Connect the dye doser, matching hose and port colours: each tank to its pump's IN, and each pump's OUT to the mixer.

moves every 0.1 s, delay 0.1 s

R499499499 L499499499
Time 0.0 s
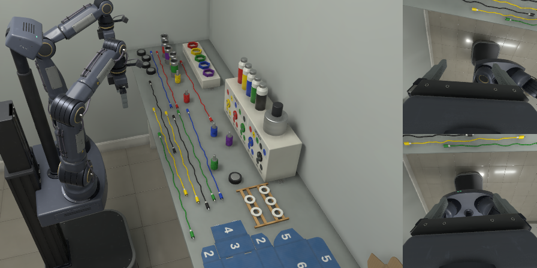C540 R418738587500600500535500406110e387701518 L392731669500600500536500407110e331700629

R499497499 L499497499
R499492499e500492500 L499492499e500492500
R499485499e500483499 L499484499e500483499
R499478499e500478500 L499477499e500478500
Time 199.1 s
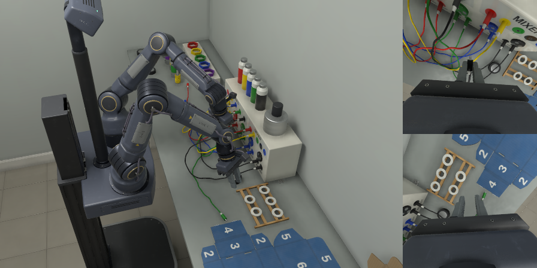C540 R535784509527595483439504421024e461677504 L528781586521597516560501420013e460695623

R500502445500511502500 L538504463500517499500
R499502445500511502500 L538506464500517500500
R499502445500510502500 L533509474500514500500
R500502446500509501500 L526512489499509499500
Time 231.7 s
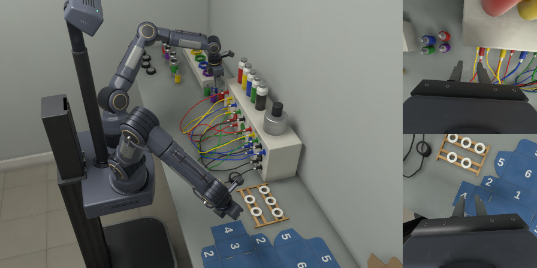C540 R530787479533588533571500430024e455683477 L519780680511599503529500404034e436705669

L484509549499500504500e500518514
L483510549499500504500e502519513
L484512548499500504503e504521511
L484516548500500504500e507525511
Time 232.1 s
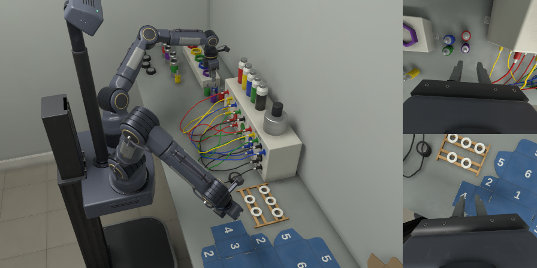C540 R530787479533588533571500430024e455683477 L512784701505600501529499404034e435712675

L486520542500500503500
L487523536500500503500
L492522522
L496519509
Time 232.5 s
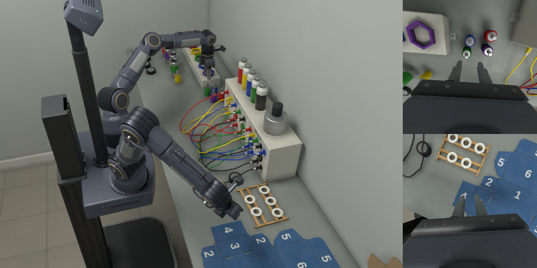C540 R530787479533588533571500430024e455683477 L507793718500600500529500404037e438723679

L499510501
L499503499500500500500
hold
hold
L500509500
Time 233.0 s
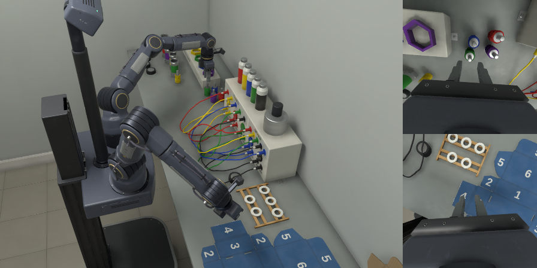C540 R530787479533588533571500430024e455683477 L506797719500600500529500404037e439726680

L501518500
L500520500
L499517500
L499515500
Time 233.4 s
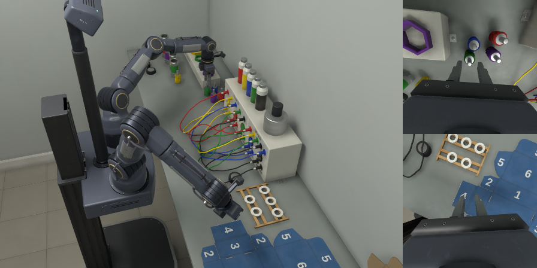C540 R530787479533588533571500430024e455683477 L507803719500600500529500404037e440729681

L499512500
L499506500
L499502499
hold
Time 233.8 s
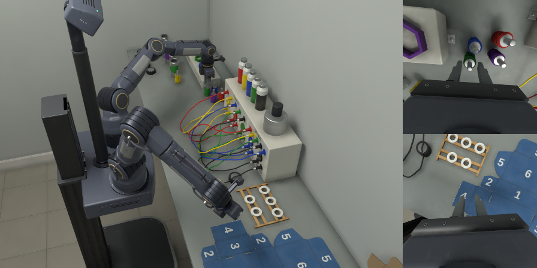C540 R530787479533588533571500430024e455683477 L507809719500600500529500404037e440731682

L499499499500500500464
L499499500
hold
hold
hold
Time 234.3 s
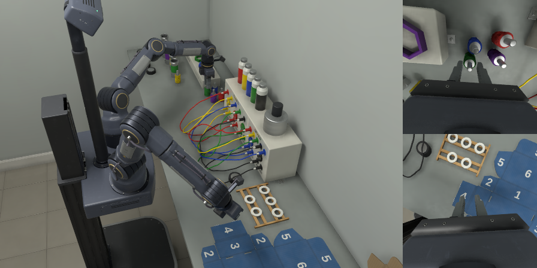C540 R530787479533588533571500430024e455683477 L507809719500600500529500404020e440731681

hold
hold
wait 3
L499486499
L499472499
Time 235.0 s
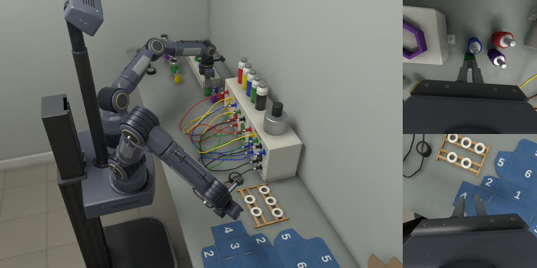C540 R530787479533588533571500430024e455683477 L507809719500600500529500404010e440731681

L499457500
L499450498
L498447491e495479493
L496450481
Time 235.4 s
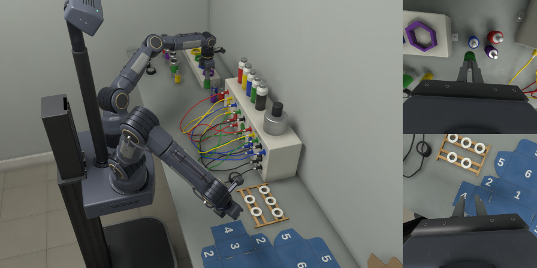C540 R530787479533588533571500430024e455683477 L507793719500600500529500404010e440724679

L493460468
L492469456
L492475451
L493477450
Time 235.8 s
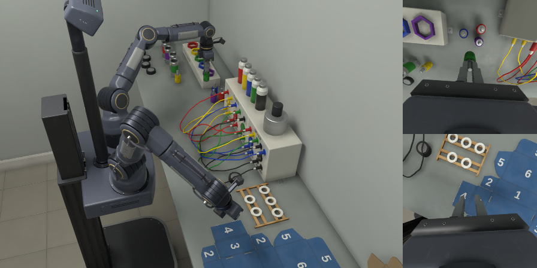C540 R530787479533588533571500430024e455683477 L504774704500600500529500404010e431707674

L494481448
L495485447
L497488445e492483487
L498491446e495487489
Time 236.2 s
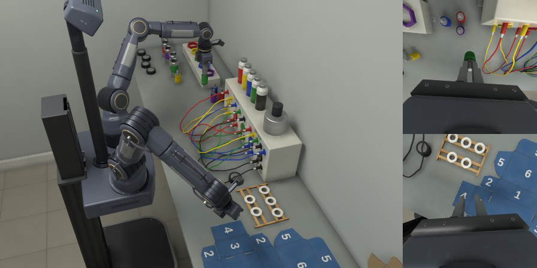C540 R530787479533588533571500430024e455683477 L503768685500600500529500404010e427699668

L500494446e499489488
L501496445e503490488
L501498445e506493489
L501499444
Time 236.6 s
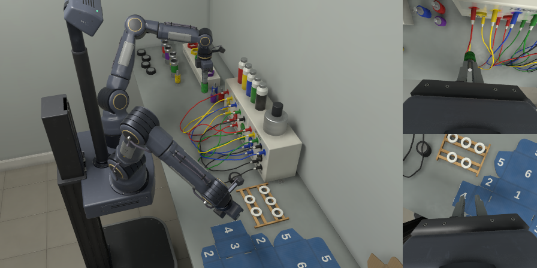C540 R530787479533588533571500430024e455683477 L503765662500600500529500404010e426694663

L502500445
L503500446
L503501445
L503501445
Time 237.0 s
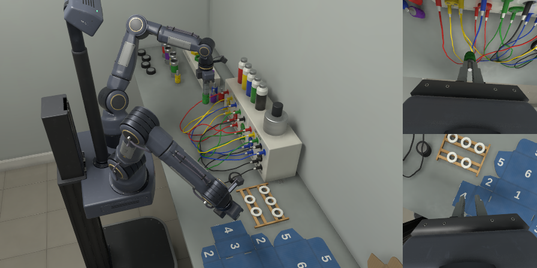C540 R530787479533588533571500430024e455683477 L505765635500600500529500404010e432691656

L503502445e523503487
L504502446e525505486
L505503445e527506482
L507504447e528506478
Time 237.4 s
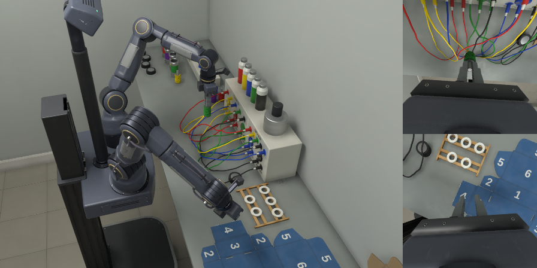C540 R530787479533588533571500430024e455683477 L507766614500600500529500404010e440692651

L507505448e529507476
L508506449e528508474
L508509452e527510473
L507514460e524511476
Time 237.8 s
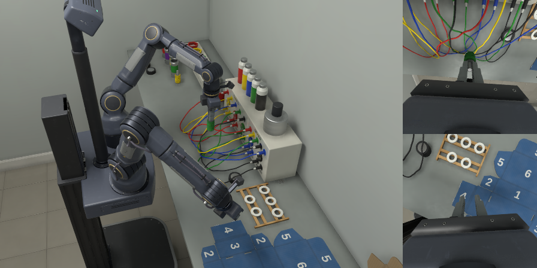C540 R530787478533588533571500430024e455683477 L510769591500600500529500404010e452695641

L504522475e518511485
L501529488e514511493
L499532497e511512499
L498533500
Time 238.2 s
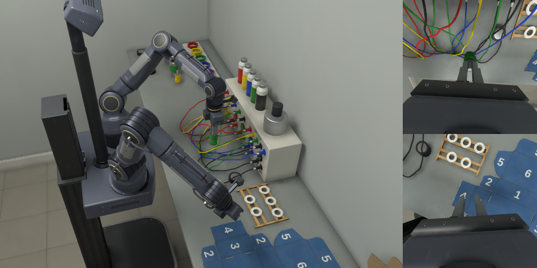C540 R530787478533588533571500430024e455683477 L513780579500600500529500404010e462701634

L499534502
L499533501
L499534501
L499533501
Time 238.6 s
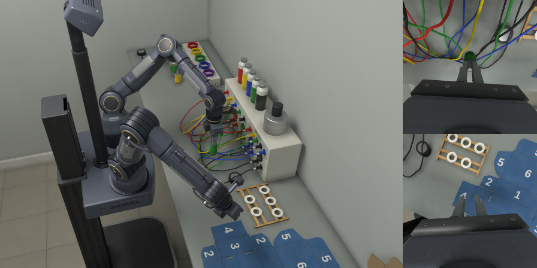C540 R530787478533588533571500430024e455683477 L513793579500600500529500404010e465704633

L499529501
L498524500e509513500
L498516500
L499511501
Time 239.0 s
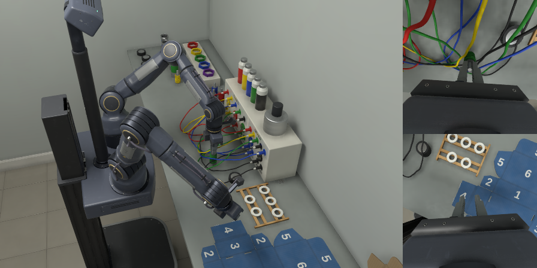C540 R530787478533588533571500430024e455683477 L513805579500600500529500404010e469710632

L499505501
hold
hold
hold
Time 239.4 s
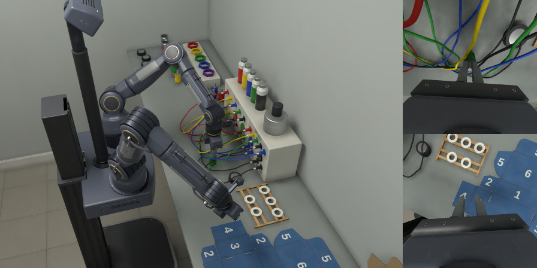C540 R530787478533588533571500430024e455683477 L513809579500600500529500404010e470712632

hold
L499499501
L499499502
hold
hold
hold
L499500500500500500512
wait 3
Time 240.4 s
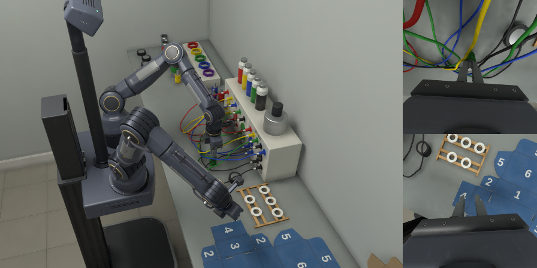C540 R530787478533588533571500430024e455683477 L513809579500600500529500404010e470712632

hold
hold
L499493501
L499484501
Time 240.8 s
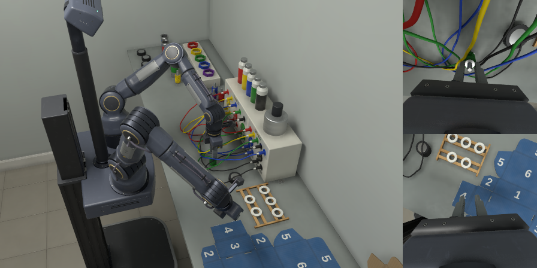C540 R530787478533588533571500430024e455683477 L513809579500600500529500404022e470712632

L499473501
L498467501
L498460504500500499500
L497455509e482482509
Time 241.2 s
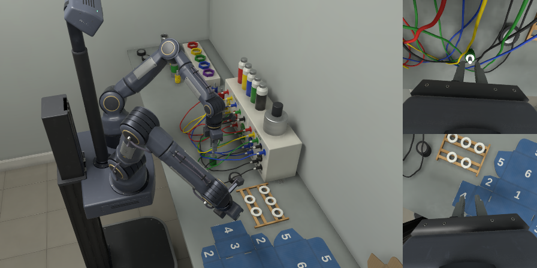C540 R530787478533588533571500430024e455683477 L513797579500600500529500404022e467707633

L496460522501500497503e477481517
L494475540502500495500e472482525
L493488552502500493505e468483529
L493493555502500493500e466486528
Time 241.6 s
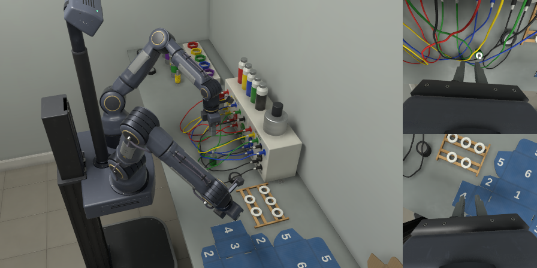C540 R530787478533588533571500430024e455683477 L511783591506600502529500404022e457698640

L493494554502500494503e466489525
L494495553501500496500e469492522
L495495553501500497500e471493520
L495496555501499497500e473495518
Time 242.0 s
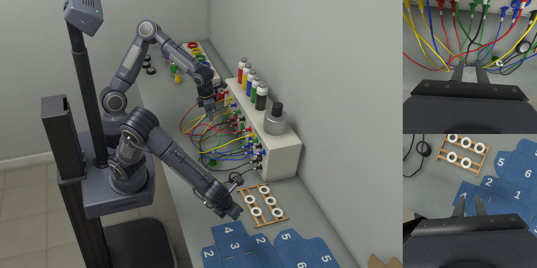C540 R530787478533588533571500430024e455683477 L509781614514599504529500404029e442693651

L496497555e475498516
L496498554501500499500e478500515
L497498553
L498498555
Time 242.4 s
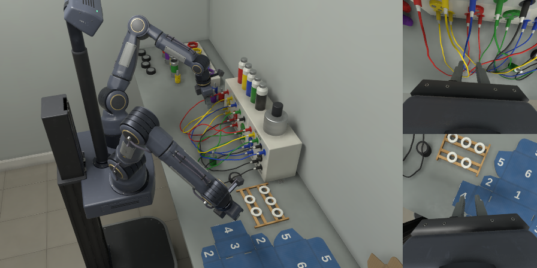C540 R530787479533588533571500430024e455683477 L507780638516599505529500404029e431692658

L498499553
L498499555
L499500554
L501502555e495513516
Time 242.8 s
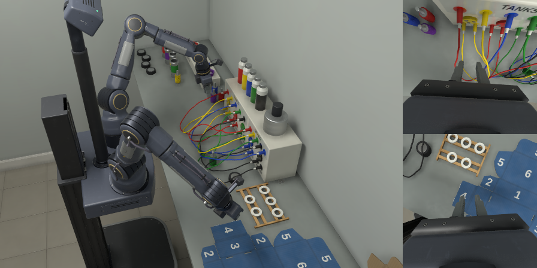C540 R530787479533588533571500430024e455683477 L507780664516599505529500404029e424694665

L503505553500500499503e500516517
L505507552e504518517
L509510552501500500505e510522516
L513514550e515527516
